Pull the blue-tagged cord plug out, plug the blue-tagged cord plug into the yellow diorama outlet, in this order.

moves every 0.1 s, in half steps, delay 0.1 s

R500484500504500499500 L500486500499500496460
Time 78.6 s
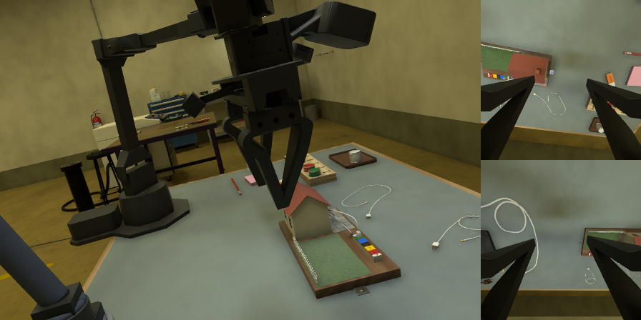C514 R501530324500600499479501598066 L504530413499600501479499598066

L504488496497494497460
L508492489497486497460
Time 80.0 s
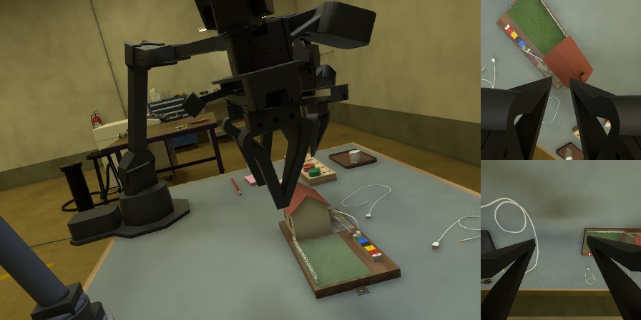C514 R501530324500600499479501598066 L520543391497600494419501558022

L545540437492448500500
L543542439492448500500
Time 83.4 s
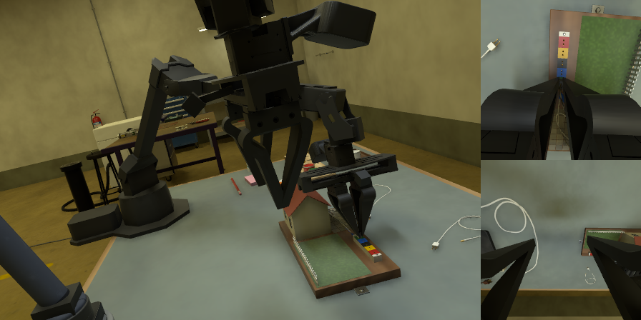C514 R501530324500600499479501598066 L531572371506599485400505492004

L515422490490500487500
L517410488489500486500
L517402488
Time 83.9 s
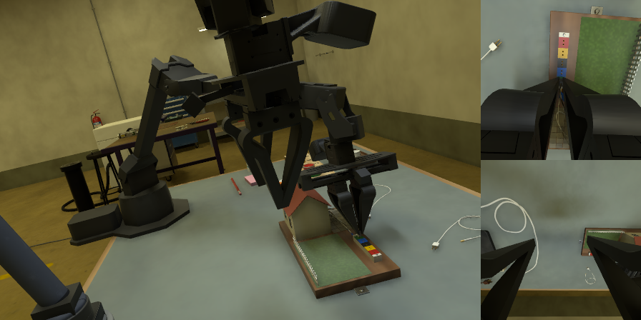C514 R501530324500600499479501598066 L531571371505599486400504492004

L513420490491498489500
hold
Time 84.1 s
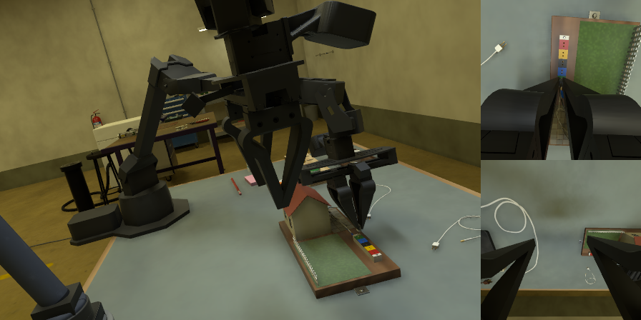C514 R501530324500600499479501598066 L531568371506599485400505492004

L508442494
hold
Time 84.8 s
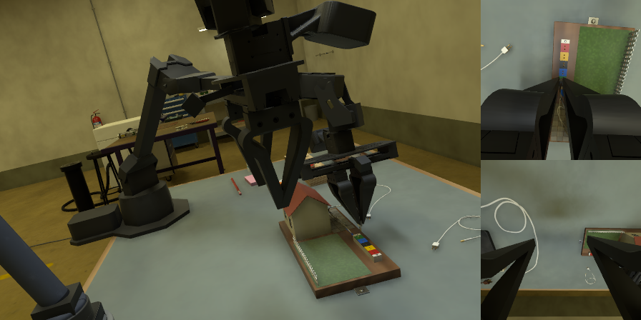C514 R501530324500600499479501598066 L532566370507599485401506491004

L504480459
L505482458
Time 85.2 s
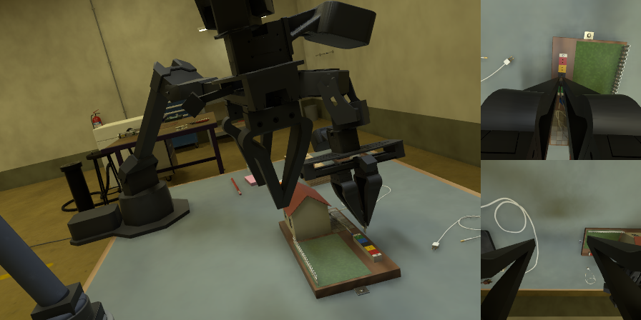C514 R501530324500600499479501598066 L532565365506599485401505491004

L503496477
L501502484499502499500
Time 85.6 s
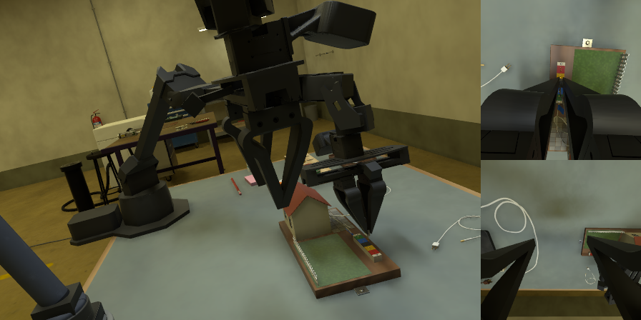C514 R501530324500600499479501598066 L532567362505599486400504491004

hold
hold
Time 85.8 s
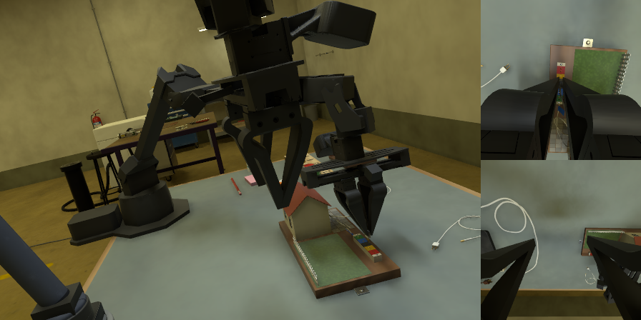C514 R501530324500600499479501598066 L532567362505599485400504492004

hold
L503482494496500496500
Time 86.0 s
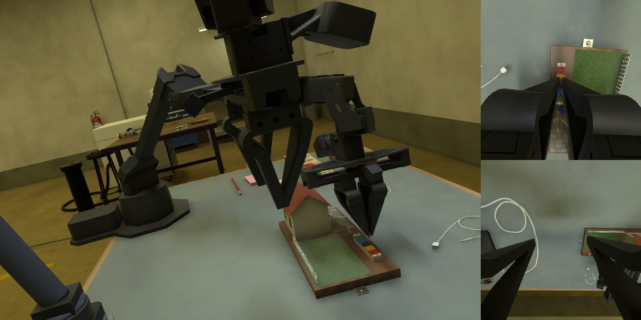C514 R501530324500600499479501598066 L532567362505599485400504492004

L504476496494500494500
L506476497
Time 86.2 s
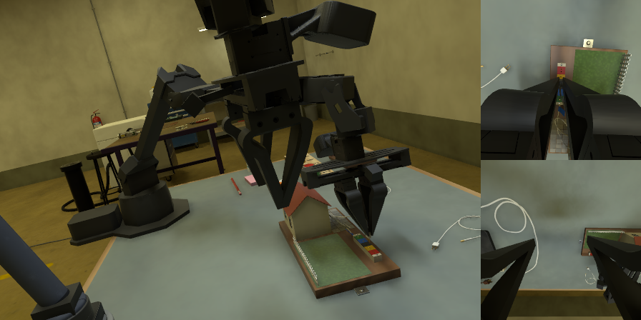C514 R501530324500600499479501598066 L532567362506599485400504492004

L506478497496500493500
L507476496
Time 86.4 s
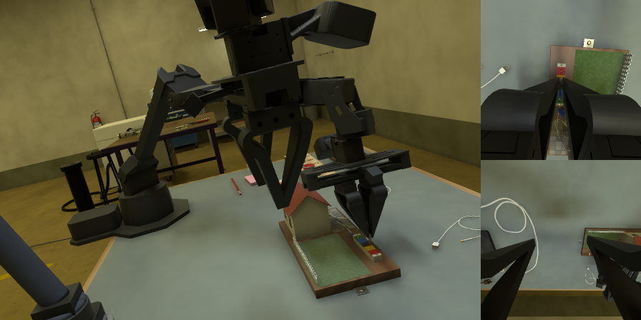C514 R501530324500600499479501598066 L532568362506599485400504492004

L507476496
L507476496
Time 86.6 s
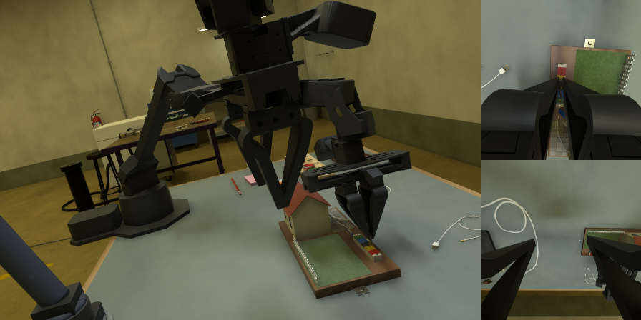C514 R501530324500600499479501598066 L532569362506599485400505492004

hold
L504478496
L503480497
hold
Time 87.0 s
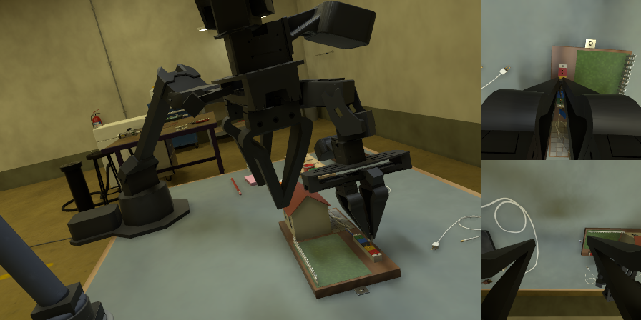C514 R501530324500600499479501598066 L532569362507599485400505492004

hold
hold
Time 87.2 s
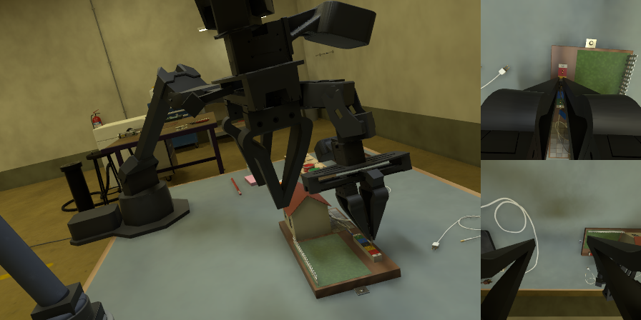C514 R501530324500600499479501598066 L532569362506599485400505492004

hold
L504464496
L504458496
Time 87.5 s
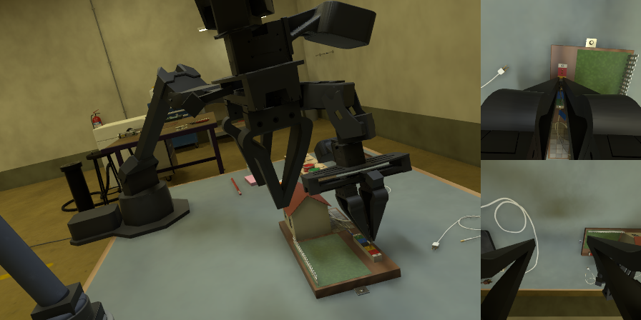C514 R501530324500600499479501598066 L532570362506599485400505492004

hold
L506460494
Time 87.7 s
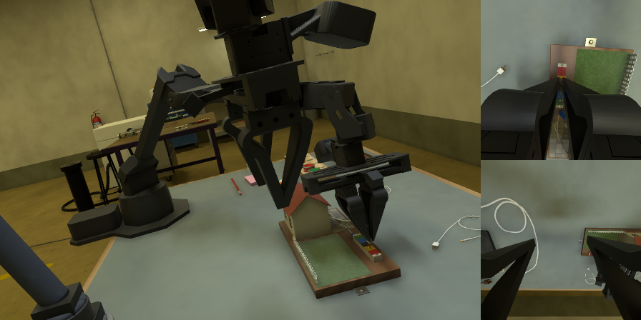C514 R501530324500600499479501598066 L532569362506599485400505492004

L506464494
L507468496
L507470496
L504472496
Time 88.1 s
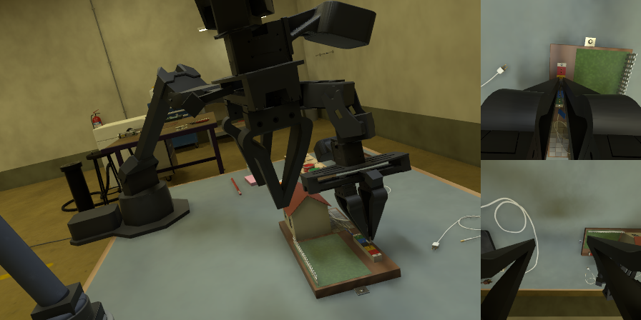C514 R501530324500600499479501598066 L532569362506599485400505492004

L504474496
L504474496
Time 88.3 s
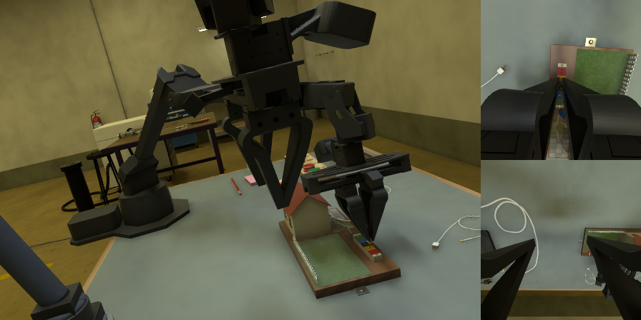C514 R501530324500600499479501598066 L532570362506599485400505492004

hold
hold
hold
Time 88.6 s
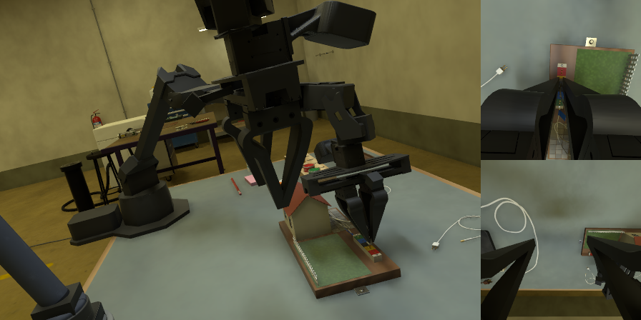C514 R501530324500600499479501598066 L532570362506599485400505492004

L503494497499500499500
L501518499500500500500
L500532500501500504500
L497542503503500506500
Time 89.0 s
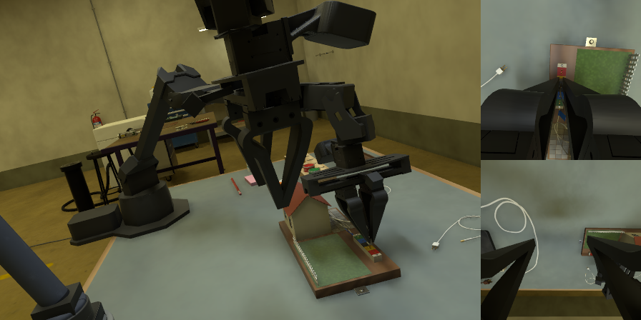C514 R501530324500600499479501598066 L532570362506599485400505492004

L494550506504500507500
L494550506506500506500
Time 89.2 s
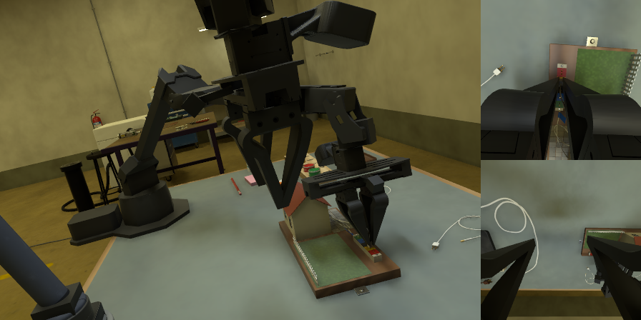C514 R501530324500600499479501598066 L532572362505599485400504492004

L493552507
L494548506
L499524501503500503500
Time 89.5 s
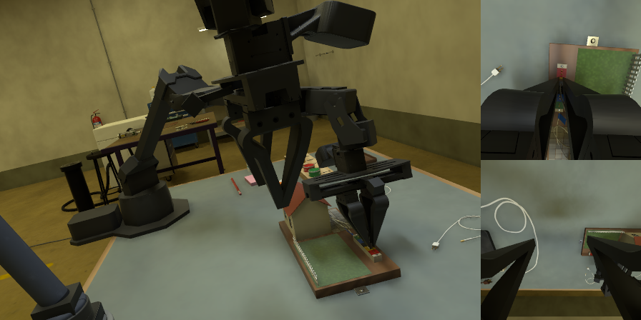C514 R501530324500600499479501598066 L532572362505599485400504492004

L504500499499500499500
L506496497
L506494497
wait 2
L506494497497500497514
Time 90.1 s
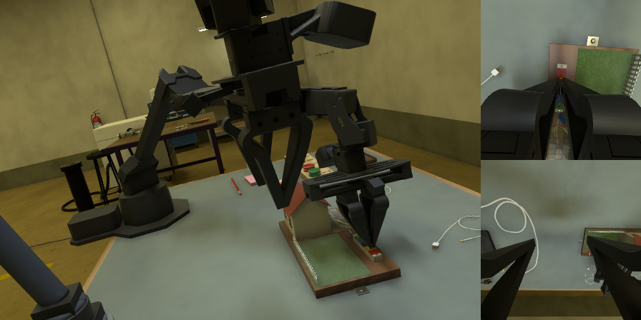C514 R501530324500600499479501598066 L532572362505599485400504492004

hold
L506492497
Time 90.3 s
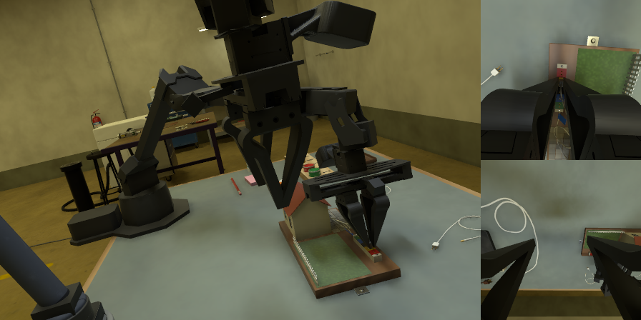C514 R501530324500600499479501598066 L532572362505599485400504492010

hold
L506472497497500497504
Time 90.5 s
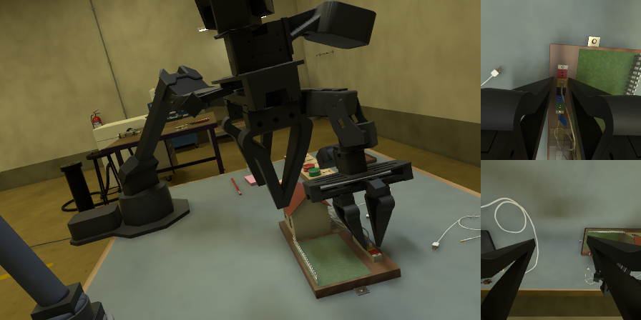C514 R501530324500600499479501598066 L532573362506599485400504492018

L508440494494500492500
L511412494493498490500
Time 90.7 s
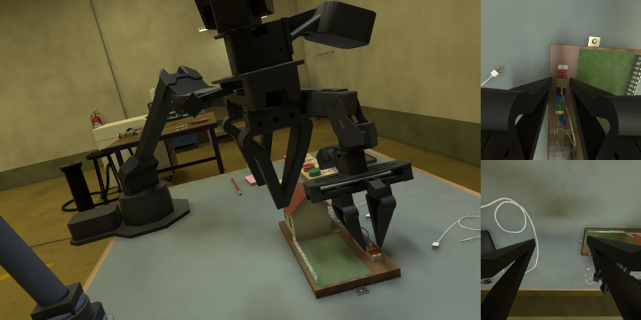C514 R501530324500600499479501598066 L532573362506599485400504492022

L513392493
L511372494491498489508
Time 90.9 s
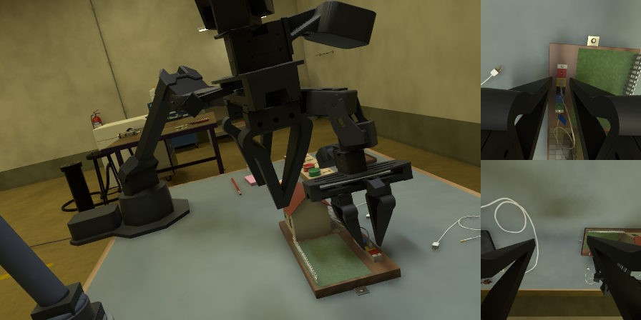C514 R501530324500600499479501598066 L532572362505599485400504492022

L510358496
L507362496493500490500
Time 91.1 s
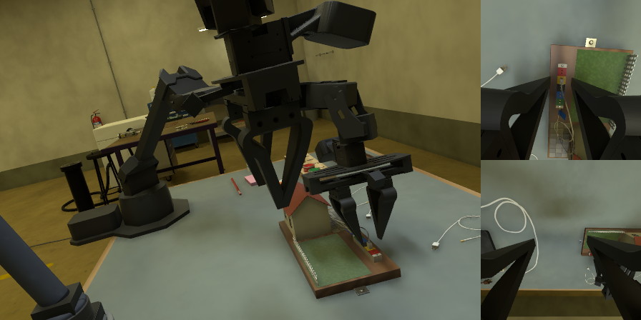C514 R501530324500600499479501598066 L532569362505599486400504491030

L506382497494500494500
L506402497496498496500
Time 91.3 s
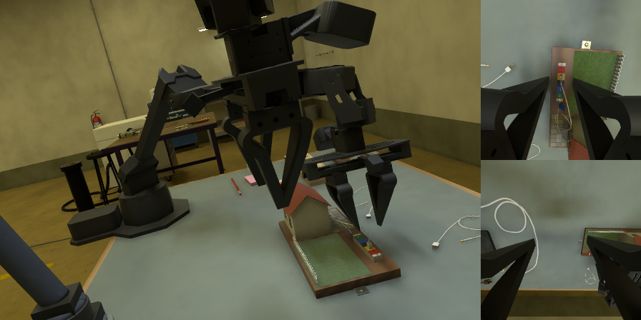C514 R501530324500600499479501598066 L532563362505599486400504491030

L504418499
L504438499
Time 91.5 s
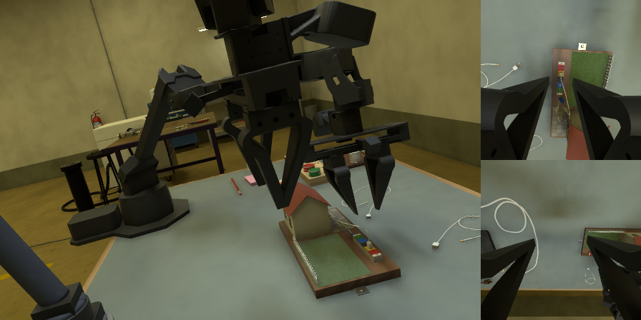C514 R501530324500600499479501598066 L532556362505599485400504491030

hold
hold
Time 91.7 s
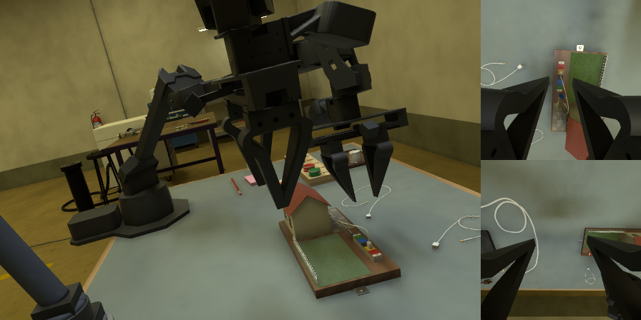C514 R501530324500600499479501598066 L532552362505599485401504491030

hold
hold
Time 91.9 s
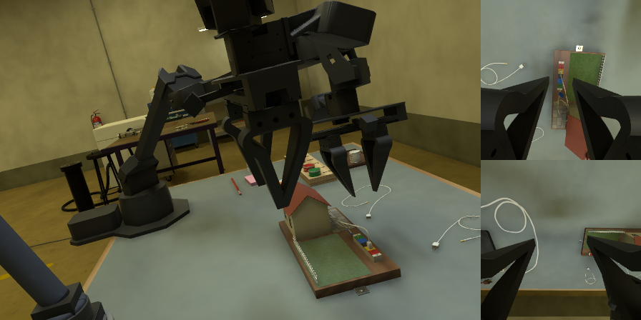C514 R501530324500600499479501598066 L532551362506599485401504491030

hold
hold
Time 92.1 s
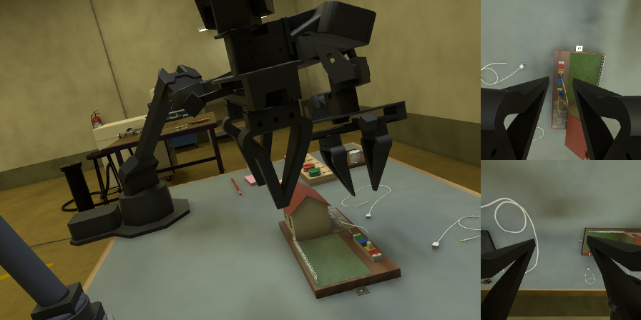C514 R501530324500600499479501598066 L532551362506599485401504491030

hold
hold
